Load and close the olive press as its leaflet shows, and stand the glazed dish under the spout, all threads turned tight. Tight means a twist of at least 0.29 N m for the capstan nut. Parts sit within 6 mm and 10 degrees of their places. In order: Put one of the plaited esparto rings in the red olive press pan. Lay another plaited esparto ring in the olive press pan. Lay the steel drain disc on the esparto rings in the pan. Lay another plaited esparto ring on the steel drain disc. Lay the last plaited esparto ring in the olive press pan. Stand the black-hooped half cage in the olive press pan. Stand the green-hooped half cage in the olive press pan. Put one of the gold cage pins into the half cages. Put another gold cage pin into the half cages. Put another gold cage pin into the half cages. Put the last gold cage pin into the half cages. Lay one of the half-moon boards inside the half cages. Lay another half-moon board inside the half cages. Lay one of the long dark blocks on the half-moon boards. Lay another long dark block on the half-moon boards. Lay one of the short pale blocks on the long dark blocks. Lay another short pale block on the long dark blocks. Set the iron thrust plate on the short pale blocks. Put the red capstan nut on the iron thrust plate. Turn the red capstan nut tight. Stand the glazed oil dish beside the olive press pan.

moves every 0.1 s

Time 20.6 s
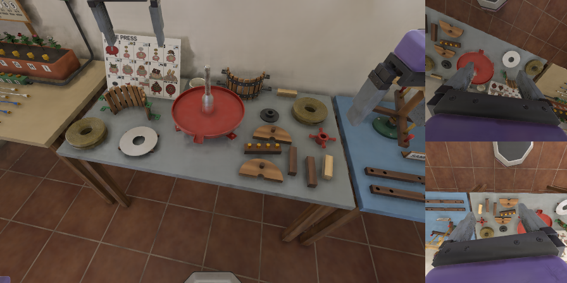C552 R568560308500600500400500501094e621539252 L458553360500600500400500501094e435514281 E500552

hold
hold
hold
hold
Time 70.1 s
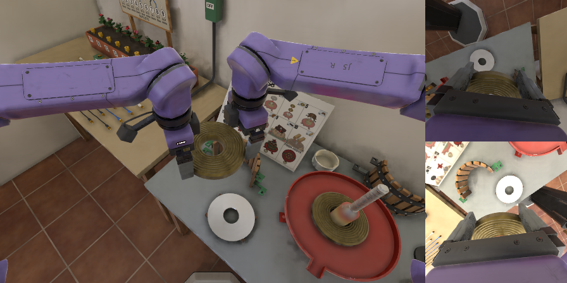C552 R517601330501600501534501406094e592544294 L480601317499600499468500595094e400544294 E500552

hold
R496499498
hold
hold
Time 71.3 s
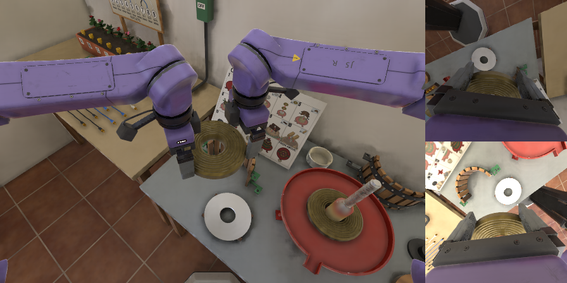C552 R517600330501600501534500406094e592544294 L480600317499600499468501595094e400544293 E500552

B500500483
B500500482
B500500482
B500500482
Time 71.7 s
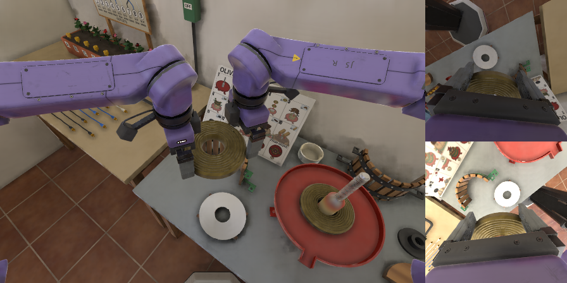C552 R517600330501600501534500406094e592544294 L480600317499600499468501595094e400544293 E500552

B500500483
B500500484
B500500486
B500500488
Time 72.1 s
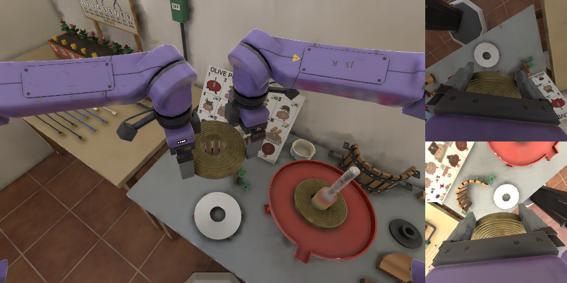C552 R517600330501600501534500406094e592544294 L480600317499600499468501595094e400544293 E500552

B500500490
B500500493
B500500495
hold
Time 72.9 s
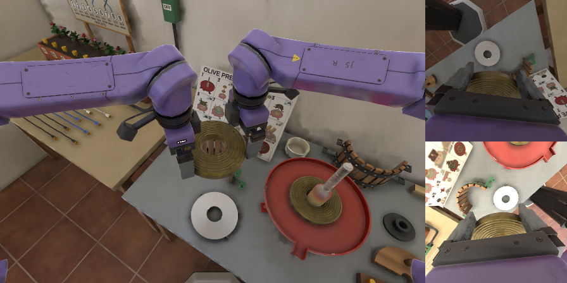C552 R517600330501600501533500406094e592544294 L480600317499600499468501595094e400544293 E500552

B500500488
B500500486
B500500484
B500500483
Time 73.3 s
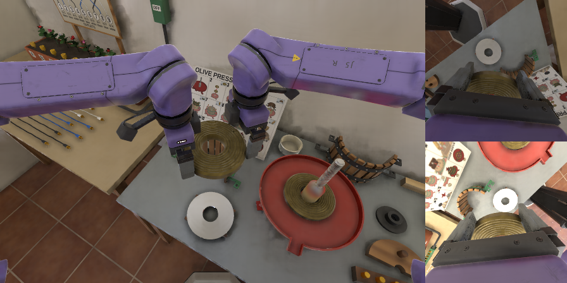C552 R517600330501600501534500406094e592544294 L480600317499600499468501595094e400544293 E500552

B500500483
B500500482
B500500482
B500500483
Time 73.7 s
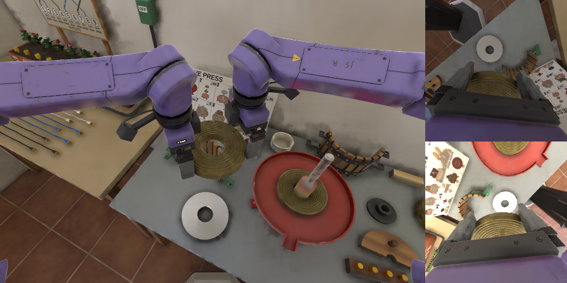C552 R517600330501600501534500406094e592544294 L480600317499600499468501595094e400544293 E500552

B500500485
B500500486
B500500488
B500500490
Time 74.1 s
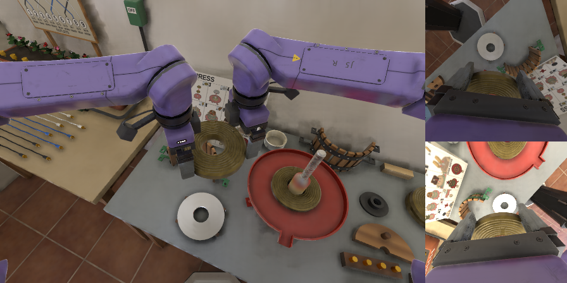C552 R517600330501600501534500406094e592544294 L480600317499600499468501595094e400544294 E500552

B500500493
B500500495
hold
B500500498
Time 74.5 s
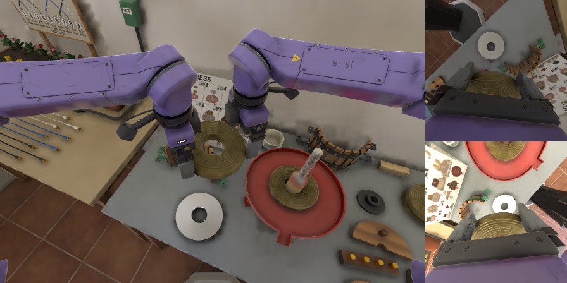C552 R517600330501600501534500406094e592544293 L480600317499600499468501595094e400544294 E500552

B500500496
B500500493
B500500490
B500500488
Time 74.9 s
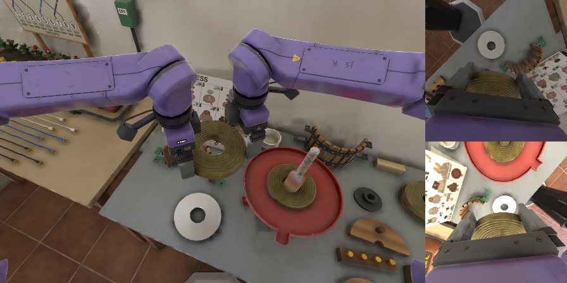C552 R517600330501600501534500406094e592544294 L480600317499600499468501595094e400544293 E500552

B500500486
B500500484
B501500483
B501500482
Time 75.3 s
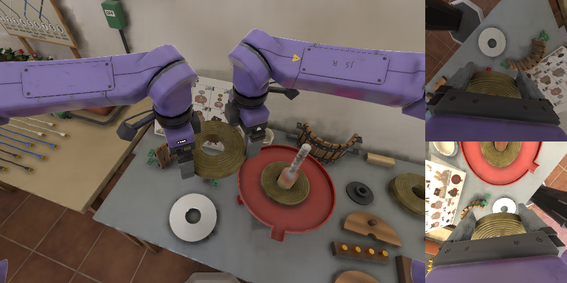C552 R517600330501600501534501406094e592544294 L480600317499600499468501595094e400544293 E500552

B500500482
B499500482
L504498501502499499500 B500500483
B500500485
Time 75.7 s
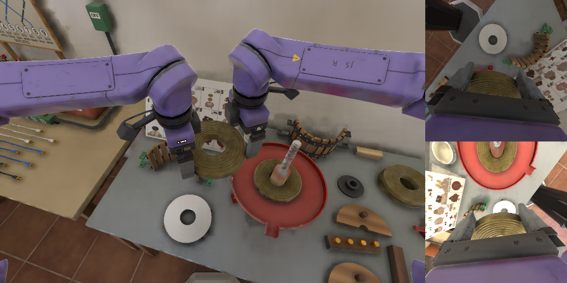C552 R517600330501600501534501406094e592544294 L480600317499600499468500595094e400544293 E500552

B500500486
B500500488
B500500490
B500500494
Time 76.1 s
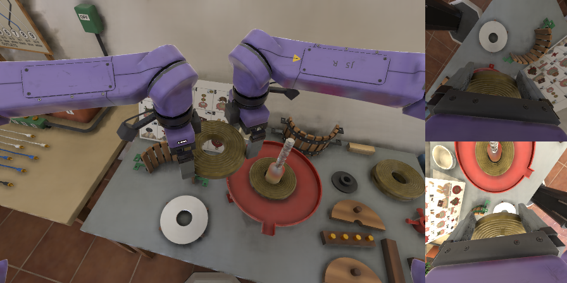C552 R517600330501600501534501406094e592544293 L480600317499600499467500595094e400544294 E500552

B500500497
B500500498
B500500497
B500500495
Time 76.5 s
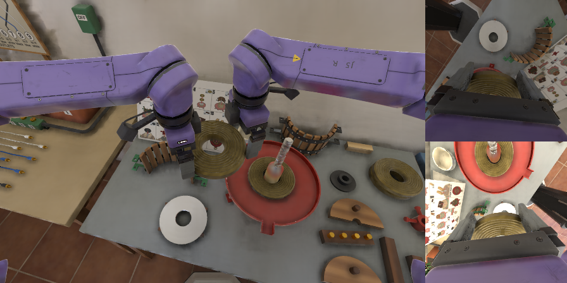C552 R517600330501600501534501406094e592544293 L480600317499600499468500595094e400544294 E500552

B500500493
B500500490
B500500487
B500500485
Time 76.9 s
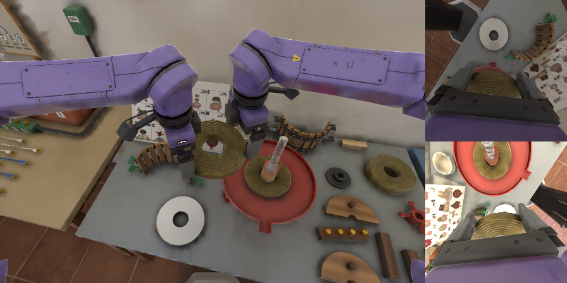C552 R517600330501600501534501406094e592544294 L480600317499600499468500595094e400544293 E500552

B500500484
B500500483
B500500482
B500500482
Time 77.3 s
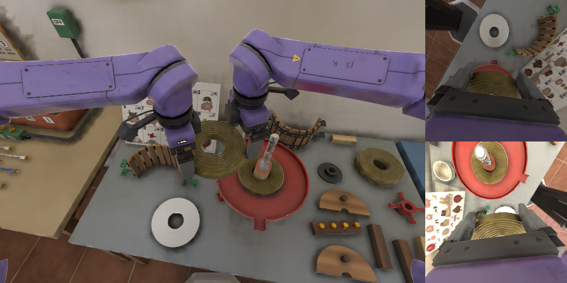C552 R517600330501600501534501406094e592544294 L480600317499600499467500595094e400544293 E500552

B500500482
B500500483
B500500485
B500500487
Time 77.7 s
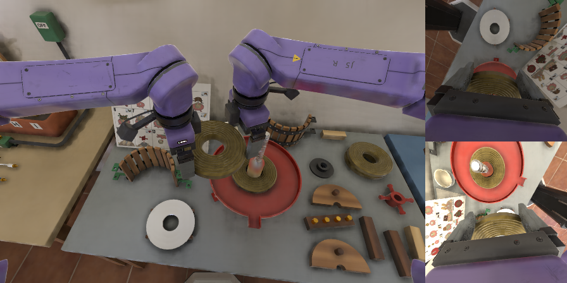C552 R517600330501600501534501406094e592544294 L480600317499600499467500595094e400544293 E500552

B500500489
B500500491
B500500494
hold
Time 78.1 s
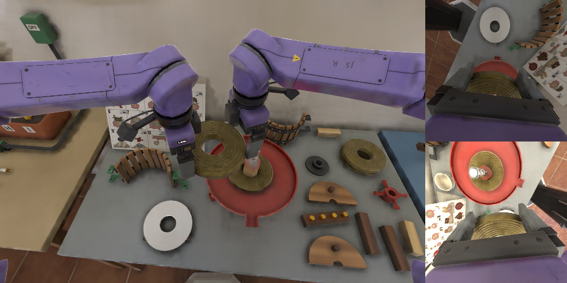C552 R517600330501600501534501406094e592544293 L480600317499600499467500595094e400544294 E500552

B500500498
B500500496
B500500492
B500500489
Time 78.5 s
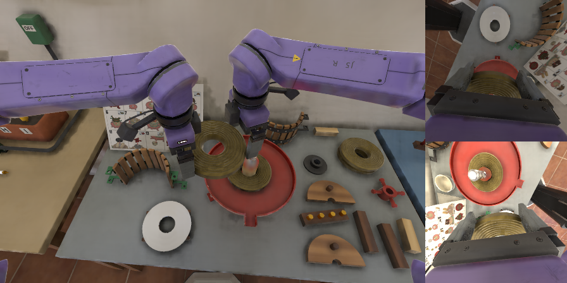C552 R517600330501600501534501406094e592544294 L480600317499600499468500595094e400544293 E500552

B500500486
B500500484
B500500483
B500500484
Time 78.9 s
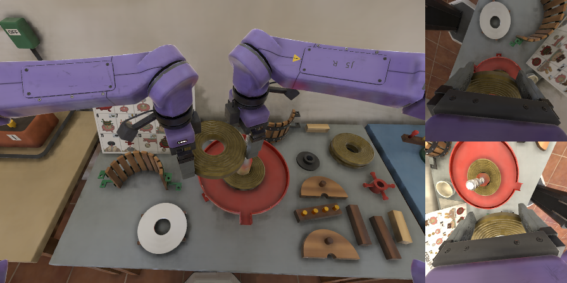C552 R517600330501600501534501406094e592544294 L480600317499600499468500595094e400544293 E500552

B500500485
B500500488
B500500491
hold
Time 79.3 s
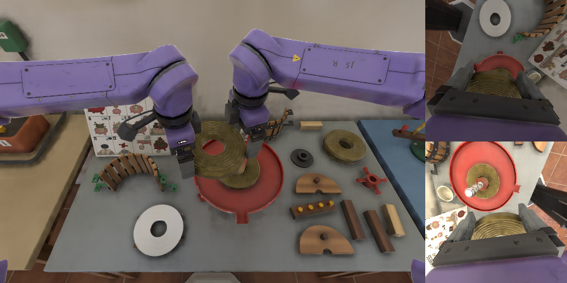C552 R517600330501600501534501406094e592544293 L480600317499600499467500595094e400544294 E500552

hold
hold
R502499503499502501500 L509499509501501498500
R511499511499504501500 L517499519501503498500
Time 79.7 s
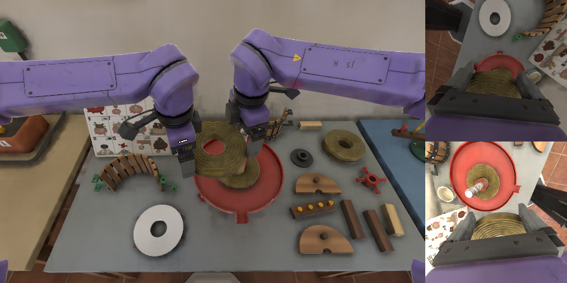C552 R518600331501600501533501406094e593544293 L481600318499600499468500595094e401544294 E500552

R522499522499506501500 L527499532501505498500
R530499530499508501500 L535499542501506498500
R536500535499509501500 L541500549501507499500
R537501537499509501500 L542501550501508498500
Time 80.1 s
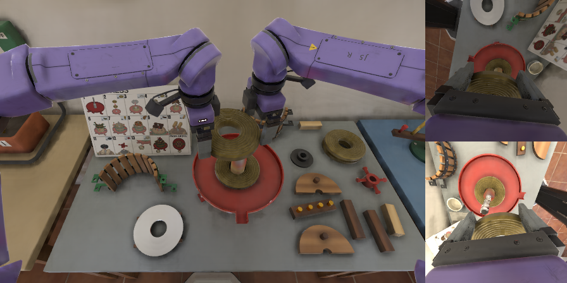C552 R530600342501600500525500403094e596545291 L492600332499600498476501597094e413544300 E500552

R533503533500509501500 L539503546501507498500
R526506528500508501500 L533505538502506498500
R517510518500506501500 L524509525502504498500
R508513509 L516512514
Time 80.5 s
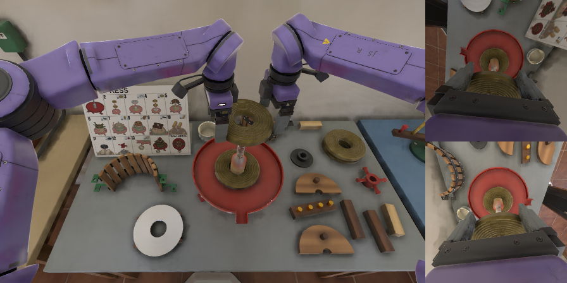C552 R540603351501600500518500402094e598547291 L502603345499600498484501599094e428546304 E500552

R501510502 L509510506
L505505502501500498500
hold
hold
